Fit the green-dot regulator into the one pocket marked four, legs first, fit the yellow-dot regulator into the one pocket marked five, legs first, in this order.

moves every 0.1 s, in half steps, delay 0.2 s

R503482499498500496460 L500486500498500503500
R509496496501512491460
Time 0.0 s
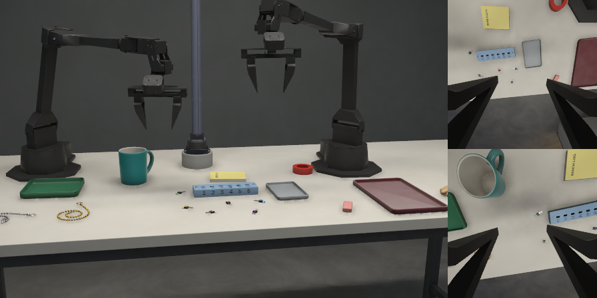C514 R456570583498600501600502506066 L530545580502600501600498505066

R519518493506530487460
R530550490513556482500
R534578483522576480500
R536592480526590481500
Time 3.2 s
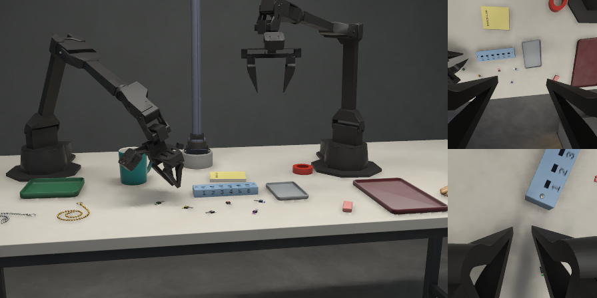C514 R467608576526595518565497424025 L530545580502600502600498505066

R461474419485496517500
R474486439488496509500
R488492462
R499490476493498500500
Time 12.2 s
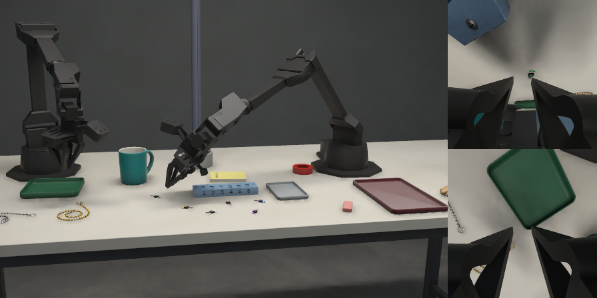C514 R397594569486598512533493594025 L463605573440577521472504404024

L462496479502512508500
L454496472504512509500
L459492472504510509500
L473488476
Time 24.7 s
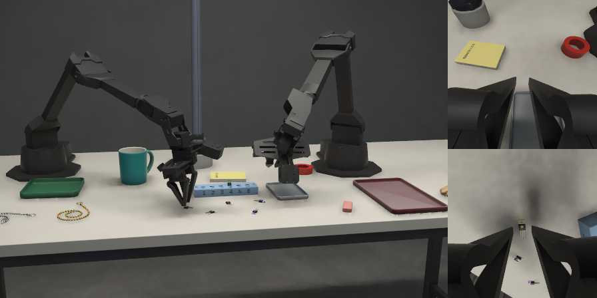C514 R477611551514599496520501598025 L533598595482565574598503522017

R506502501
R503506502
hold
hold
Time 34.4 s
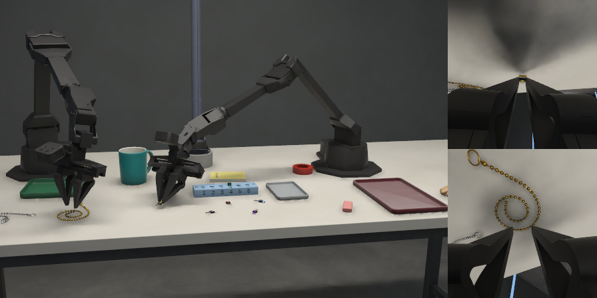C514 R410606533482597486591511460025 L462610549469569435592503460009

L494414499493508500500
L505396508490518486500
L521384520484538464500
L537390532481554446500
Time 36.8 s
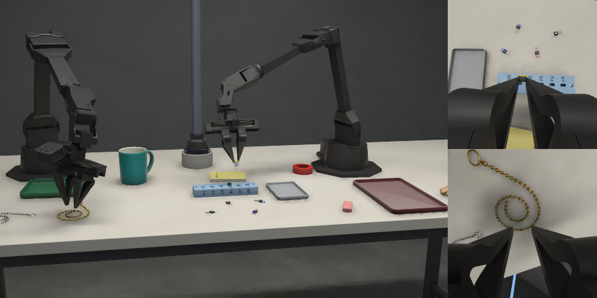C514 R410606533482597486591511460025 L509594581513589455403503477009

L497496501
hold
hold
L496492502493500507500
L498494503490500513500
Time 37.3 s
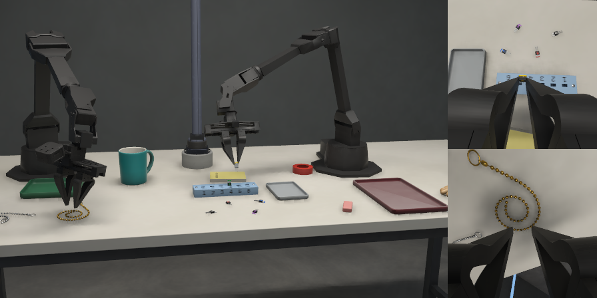C514 R410606533482597486591511460025 L510595581513588454403503477009

L500498504489502514500
L500500504489502514500
L501508503488502512500
L502518504
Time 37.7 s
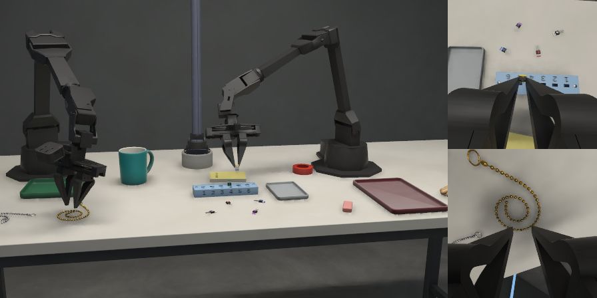C514 R410606533482597486591511460025 L510597581512587452403500477009

L501516506492502505500
L500510504495502504500
hold
L497500501
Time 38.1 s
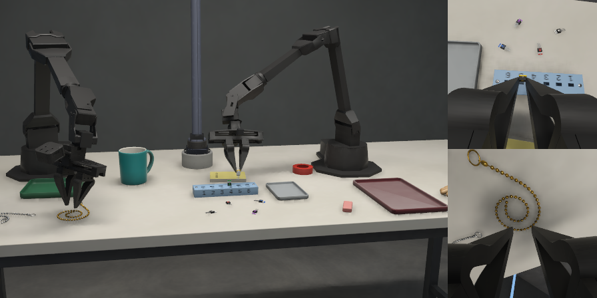C514 R410606533482597486591511460025 L511601581508585448403495477009

hold
hold
L497502498494500501500
L495510497490498501500
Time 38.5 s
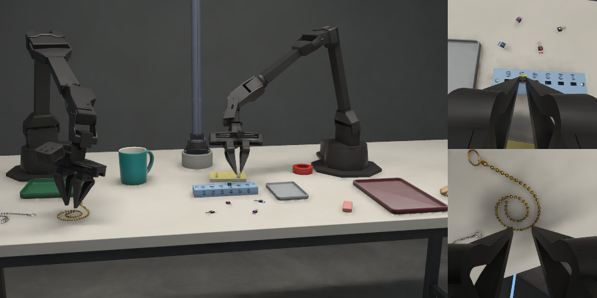C514 R410606533482597486591511460025 L511602582508585447403495477009

L496520500
L492522505491500499500
L494516506
hold
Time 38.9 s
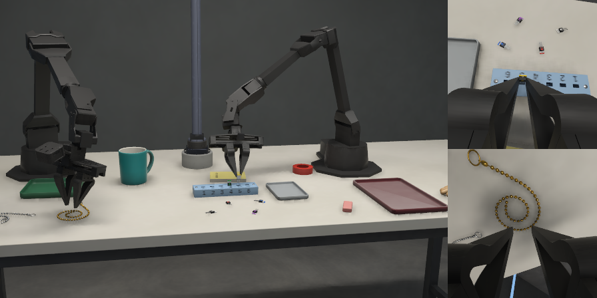C514 R410606533482597486591511460025 L511604581509583445403494475009

L496500502
hold
hold
L494500501496502502500
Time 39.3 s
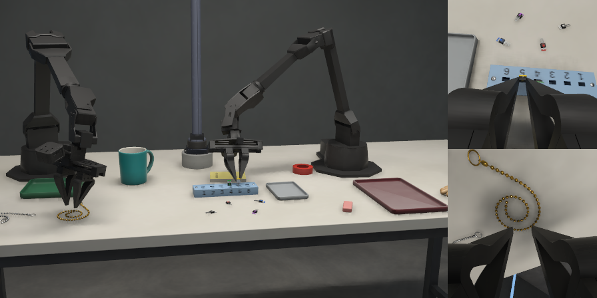C514 R410606533482597486591511460025 L511606581510582443403495476009

L494506501493504500500
L497506501
L499504502494502499500
L502502501494502499500
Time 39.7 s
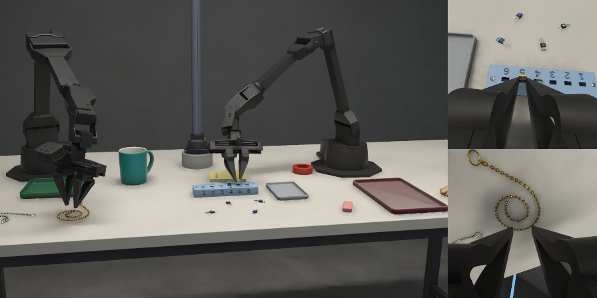C514 R410606533482597486591511460025 L511607581510581443403494476009

L502502501494500499500
hold
hold
L502500501
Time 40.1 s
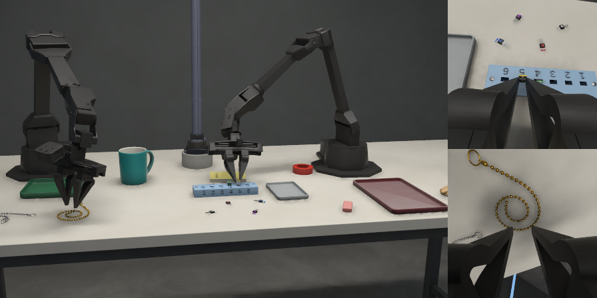C514 R410606533482597486591511460025 L511607581509579439403494477009

L502498501
L500498500
L499496502
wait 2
L497494498
L494490494
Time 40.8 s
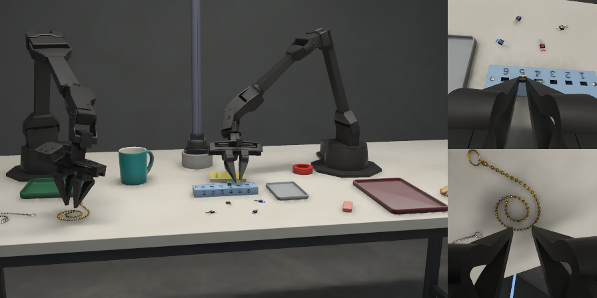C514 R410606533482597486591511460025 L511607581510578439403494477009

L494486491
L492486490
L493484489
hold
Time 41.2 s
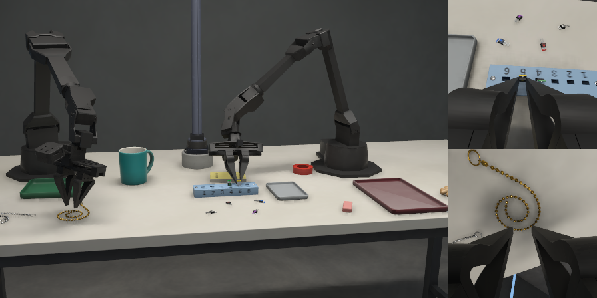C514 R410606533482597486591511460025 L512608581510579439403495477009

hold
L492486490
hold
L491488492
L490488494
L489488495
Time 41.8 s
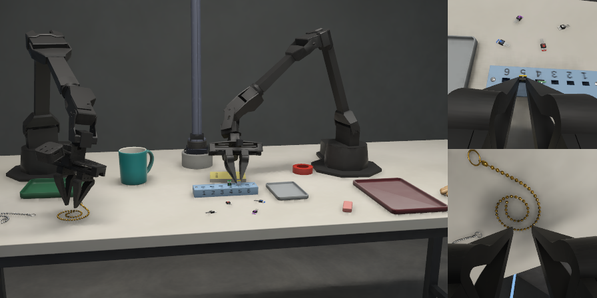C514 R410606533482597486591511460025 L512607581511579439403496477009

L486488496
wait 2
L488488497
hold
L488488497498500503510
L488488497498500503508
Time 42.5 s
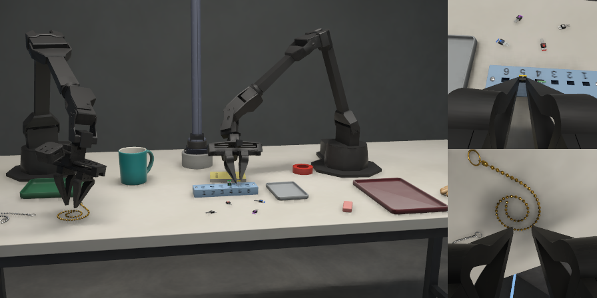C514 R410606533482597486591511460025 L511608581511579439403496477009

hold
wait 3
L484462499498502508500
L482436503496502510500
L484418499
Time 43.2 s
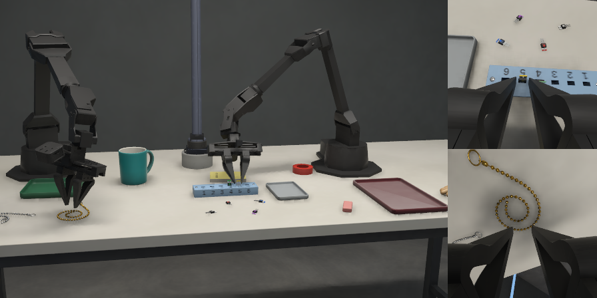C514 R410606533482597486591511460025 L511608581512579439403496477017

L485408493495500511500
L487402490
L487398490
L490402489
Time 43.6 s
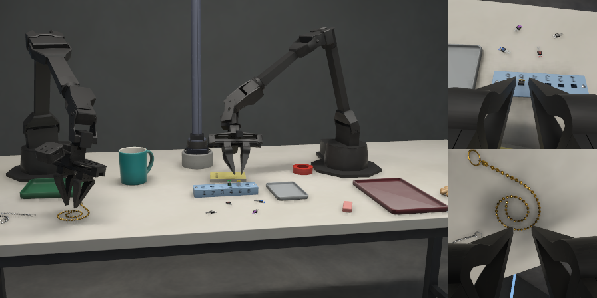C514 R410606533482597486591511460025 L511601581511579439403496477017

L493418489
L493438489
hold
hold
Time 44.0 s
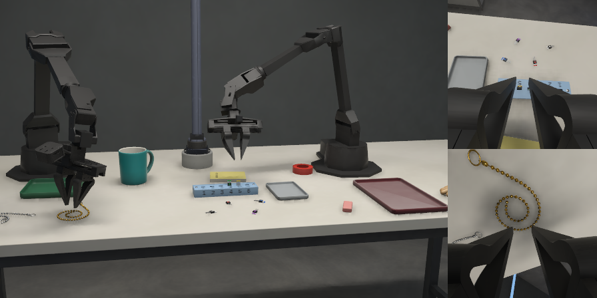C514 R410606533482597486591511460025 L511591581511578439403495477017

hold
hold
hold
hold
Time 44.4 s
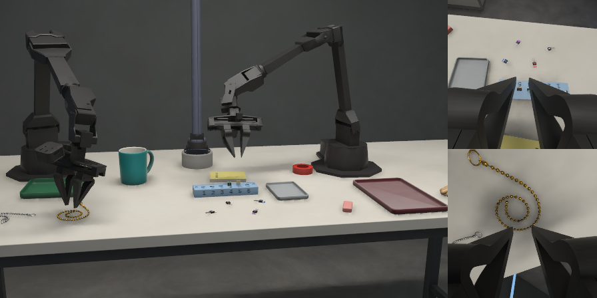C514 R410606533482597486591511460025 L511590581511579439403495477017

hold
hold
hold
hold
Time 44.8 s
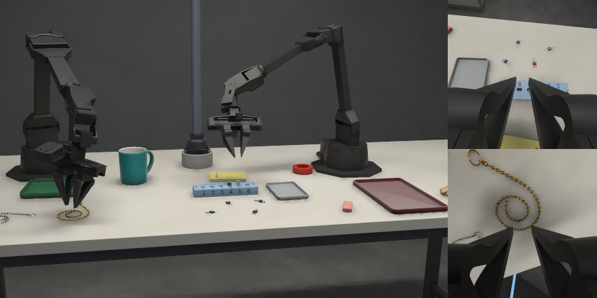C514 R410606533482597486591511460025 L511590581511579439403495477017

hold
hold
hold
hold
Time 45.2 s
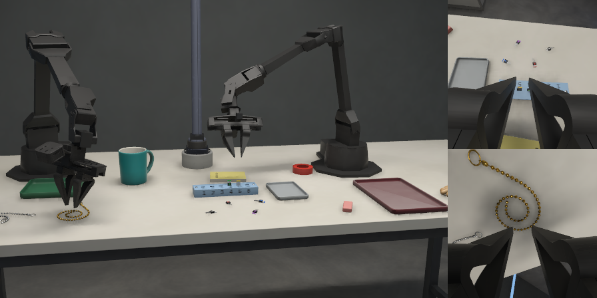C514 R410606533482597486591511460025 L511590581511579439403495477017

done
